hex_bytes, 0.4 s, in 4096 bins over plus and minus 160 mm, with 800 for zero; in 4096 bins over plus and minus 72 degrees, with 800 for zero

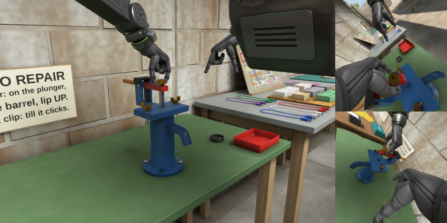R 175 101 858, 0 100 0, -99 0 13, 60, tips 12 -10 103, 13 88 104, 5 36 62, -8 34 55, -18 33 50. L -27 121 785, -2 100 0, -69 -1 -73, 21, tips 14 -16 104, 14 -63 106, 5 -38 53, -9 -36 48, -18 -36 43. Base. Camera 414, -1 27 96, 100 2 0

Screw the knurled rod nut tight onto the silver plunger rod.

7F57F98038008008004098008008008008008008008008008008008008008008008117EE8047FB807492BA17F18098007F67EE80180080985D80481883A80080D835800800800
